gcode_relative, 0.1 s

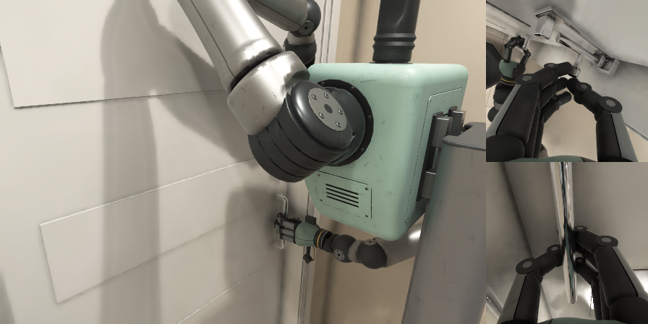R 393 -168 1011, 100 -2 -5, 2 100 0, 0, tips 0 -2 143, 23 -2 143, 0 10 147, -23 -3 142. L 357 -162 1356, 33 -47 -82, 31 -77 56, 0, tips 0 8 145, 23 -3 147, 0 -5 148, -23 1 145. Camera -165 587 1528, 66 -68 -32, -71 -70 1

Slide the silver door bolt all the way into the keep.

T1 M100 (thumb) 0.0 -3.1 3.6
T1 M100 (middle) 0.0 3.1 1.6
T2 G91 G1 X-0.6 Y1.3 Z0.1
